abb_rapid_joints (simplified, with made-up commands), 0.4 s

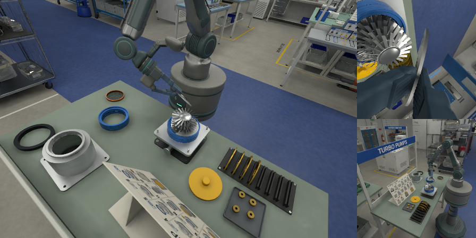R joints -3 24 124 41 76 -91, 339 175 260, -52 62 -59, -69 11 72, 3. Torso joints 241. Base. Camera 740 572 647, -53 -49 -69, -74 66 10
MoveAbsJ [-2.9,23.7,123.7,41.4,76.2,-91.0], v10, fine, tool0;
g_MoveTo 2.9;
Set_torso [240.9];
Set_base [0.0,0.0,0.0];

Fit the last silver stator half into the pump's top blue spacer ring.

MoveAbsJ [8.8,26.6,125.8,45.6,77.6,-88.6], v150, fine, tool0;
g_MoveTo 0.0;
Set_base [0.1,0.0,0.0];
